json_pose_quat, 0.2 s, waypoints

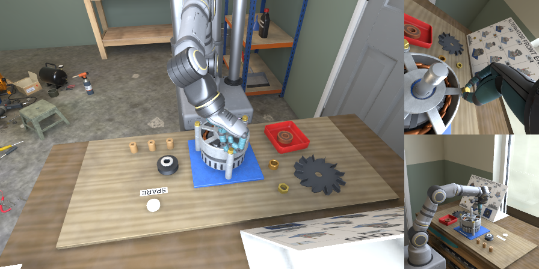R 535 -7 128, -1 -1 -100, 62 78 -1, 2, tips 11 27 104, 15 47 105, 6 37 58. Base. Camera 913 -127 527, -74 10 -67, 14 99 -1
{"arm": {"position": [0.535, -0.007, 0.128], "rotation": [0.006, -0.329, -0.944, 0.005], "gripper": 0.002, "thumb": [0.011, 0.027, 0.104], "index": [0.015, 0.047, 0.105], "middle": [0.006, 0.037, 0.058]}, "base": [0.000, 0.000, 0.000]}

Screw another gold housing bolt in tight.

{"arm": {"position": [0.534, -0.007, 0.130], "rotation": [0.003, -0.608, -0.794, 0.005], "gripper": 0.000, "thumb": [0.015, 0.040, 0.099], "index": [0.016, 0.034, 0.100], "middle": [0.006, 0.037, 0.055]}}
